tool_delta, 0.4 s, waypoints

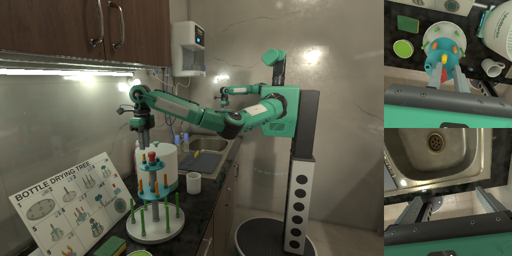R 292 320 1885, 0 100 0, 35 0 94, 110. L -198 262 801, 0 100 0, 33 0 94, 24. Base. Camera 609, 0 23 97, 100 2 0

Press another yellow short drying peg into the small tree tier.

R500500500500500500500 L470647535500500500503 B500500500
